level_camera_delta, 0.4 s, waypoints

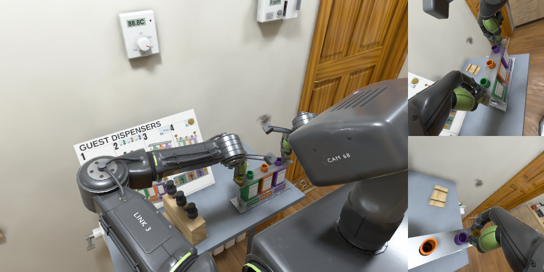R 267 584 686, -1 100 1, 16 -1 99, 13, tips 18 32 124, 22 59 123, 6 63 126, -10 43 56, -22 42 51. L 88 583 587, -1 100 1, -26 1 -97, 0, tips 36 -47 119, 26 -60 126, 6 -52 124, -11 -43 56, -22 -42 51. Base. Camera 1625, -2 58 82, 100 4 0

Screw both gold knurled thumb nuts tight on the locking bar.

R501500500499500500487t501530487i499496499m499477488r499499501l500500500 L503501499499500500501t484481491i495521492m500513493r500500500l500500500 B500500500
